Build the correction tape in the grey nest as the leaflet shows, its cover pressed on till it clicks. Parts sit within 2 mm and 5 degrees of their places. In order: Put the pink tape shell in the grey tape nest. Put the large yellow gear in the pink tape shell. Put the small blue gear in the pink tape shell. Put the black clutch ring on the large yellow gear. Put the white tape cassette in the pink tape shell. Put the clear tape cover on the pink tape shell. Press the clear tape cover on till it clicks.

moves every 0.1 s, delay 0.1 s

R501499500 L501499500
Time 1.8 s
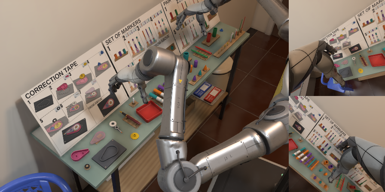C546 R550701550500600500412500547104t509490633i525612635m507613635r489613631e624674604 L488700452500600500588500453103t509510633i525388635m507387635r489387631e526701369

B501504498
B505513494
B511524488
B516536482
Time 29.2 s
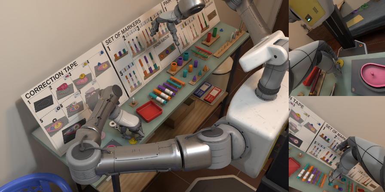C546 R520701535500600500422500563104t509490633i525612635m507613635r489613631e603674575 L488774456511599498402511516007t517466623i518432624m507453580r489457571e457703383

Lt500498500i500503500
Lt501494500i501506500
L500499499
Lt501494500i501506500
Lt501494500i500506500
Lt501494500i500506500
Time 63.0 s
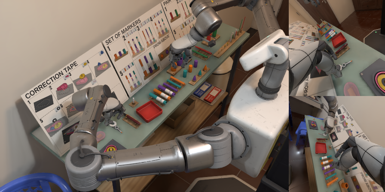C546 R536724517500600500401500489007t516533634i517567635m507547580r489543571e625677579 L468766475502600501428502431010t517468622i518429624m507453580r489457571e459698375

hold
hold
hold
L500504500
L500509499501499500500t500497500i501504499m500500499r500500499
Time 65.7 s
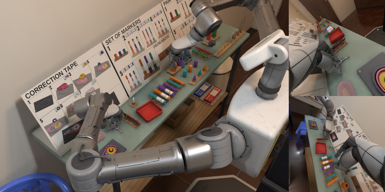C546 R536724517500600500401500489007t516533634i517567635m507547580r489543571e625677579 L467776475502600502429503430000t518461623i519439624m507453577r489456569e459704375

hold
Lt501493498m500500497r500500497
L501496500t501493498m500500497r500499497
L501491499
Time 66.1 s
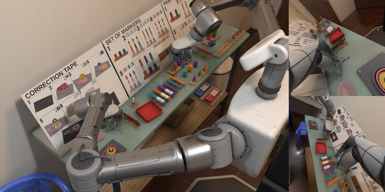C546 R536724517500600500401500489007t516533634i517567635m507547580r489543571e625677579 L467776475502600502429503430000t518460623i519439624m507453573r489456565e459704375

L501484497500502501500t501494497m500499497r500499498
L500477494500505501500e499487499
L500476490500511500500t501494497r500499498
L499481484500518500500
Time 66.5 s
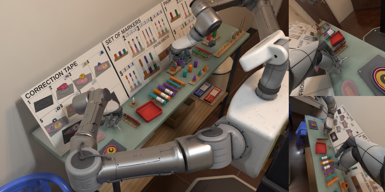C546 R536724517500600500401500489007t516533634i517567635m507547580r489543571e625677579 L467768473501600503425503434000t518460623i519439624m507452570r489455563e459700374

L498488480500522500500
L498494479500523500500
L498497479500523500500
L498498479500523500500e498500505
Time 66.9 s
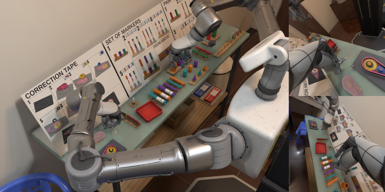C546 R536724517500600500401500489007t516533634i517567635m507547580r489543571e625677578 L466764465502600503408503461000t518460623i519439624m507452570r489454562e459699373

L498499478499524500500e498499507
L498500478499524500500
L498501479499524500500
L498500479500523500500
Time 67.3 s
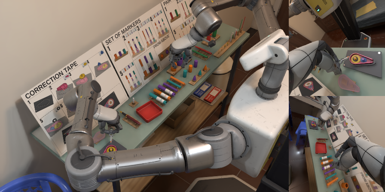C546 R536724517500600500401500489007t516533634i517567635m507547580r489543571e625677579 L465764456502600503400503495000t518460623i519439624m507452570r489454561e459698374

L499500478500523500500
L499500478499524500500
L498501479499524500500
L498503480499523500500e499500503
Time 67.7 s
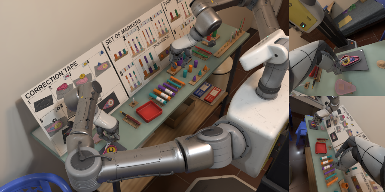C546 R536724517500600500401500489007t516533634i517567635m507547580r489543571e625677579 L464764446504600503405502530000t518460623i519439624m507452570r489454561e459699374

L499505481499521500500
L499506484499517500500
L500508488500512500500
L500509494500506500500
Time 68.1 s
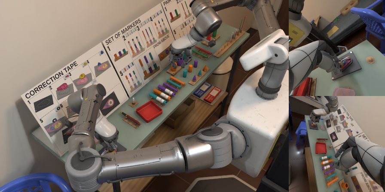C546 R536724517500600500401500489007t516533634i517567635m507547580r489543571e625677579 L463766439505600502417503555000t518460623i519439624m507452570r489454561e459699374

L500507498499502500500
L501503499
hold
Lt500493497i501505498
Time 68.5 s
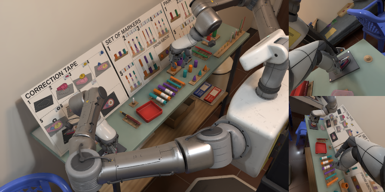C546 R536724517500600500401500489007t516533634i517567635m507547580r489543571e625677579 L463769438505600501419503558000t518460623i519439624m507452570r489454561e459701374

L501499500
Lt500493497
L500501500501501499500t500493497
L500502500t500493498
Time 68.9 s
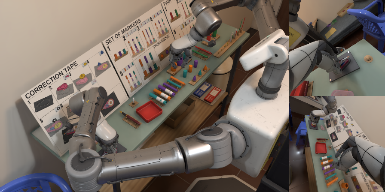C546 R536724517500600500401500489007t516533634i517567635m507547580r489543571e625677579 L463769438505600501419503558000t518460623i519439624m507452570r489454561e459701374

L501502500t500493498
L501502500t500493497
L501502499t500494497
L501502499t500494497
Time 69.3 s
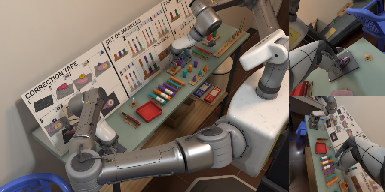C546 R536724517500600500401500489007t516533634i517567635m507547580r489543571e625677579 L463770438506600502419504559000t518460623i519439624m507452570r489454561e459702374

L501501500t500494497
Lt500493498
Lt500493498
Lt500493498
